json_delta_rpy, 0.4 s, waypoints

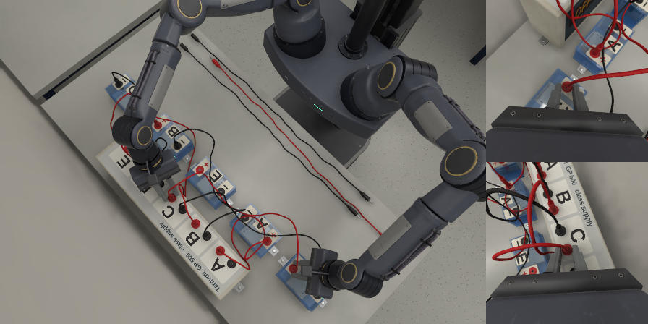R 683 -22 133, 13 48 -87, 97 -25 0, 21. L 567 349 77, 29 -41 -87, -82 -58 0, 21. Base. Camera 690 268 1131, -20 -21 -96, -73 68 0

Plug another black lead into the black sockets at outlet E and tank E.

{"right": {"position": {"x": -10.5, "y": -1.4, "z": 56.1}, "rotation": {"roll": 0.1, "pitch": 0.0, "yaw": 0.0}}, "left": {"position": {"x": -16.9, "y": 22.4, "z": 35.7}, "rotation": {"roll": 0.3, "pitch": 0.0, "yaw": -0.3}}, "base": {"forward": 0.0, "left": 0.2, "turn_left": 0.0}}
